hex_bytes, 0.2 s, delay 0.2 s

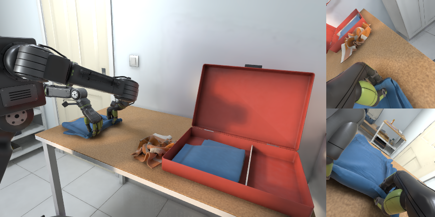R -297 476 1091, -9 100 5, -84 -10 53, 4, tips 18 42 123, 21 61 126, 4 59 126, -13 56 123, -28 55 109. L -370 479 937, -7 100 4, -88 -8 47, 4, tips 17 -41 123, 20 -62 126, 4 -58 126, -13 -54 122, -28 -55 110. Base. Camera 501, 1 33 95, 100 -4 0

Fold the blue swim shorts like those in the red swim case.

8037CF7FE800800800AE27F27848087FA8567F980C8528078038758028078578067F57CA7F6800800800AED7F78758067FF7A580380C7A47FD7F67AB7FC8017D1800800800800
